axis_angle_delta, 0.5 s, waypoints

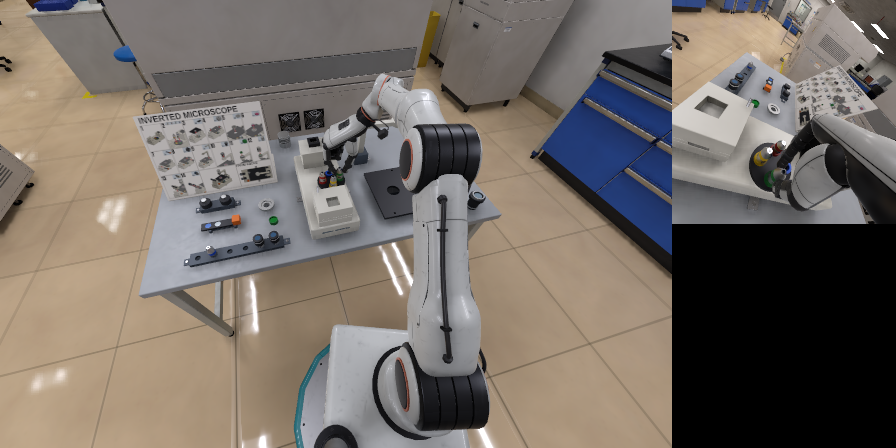R 702 210 839, 0 0 -100, -8 100 0, 8, tips 17 45 177, 24 84 178, 10 64 99, -14 59 88, -31 57 79. Base. Camera 16 163 1434, 59 5 -80, 9 -100 0

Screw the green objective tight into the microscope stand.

position: -0.1 0.0 0.0; gripper: 1.4; thumb: 0.0 -0.4 0.0; index: 0.3 0.4 0.0; middle: 0.0 0.0 0.0; ring: 0.0 0.0 -0.1; little: 0.0 0.0 0.0
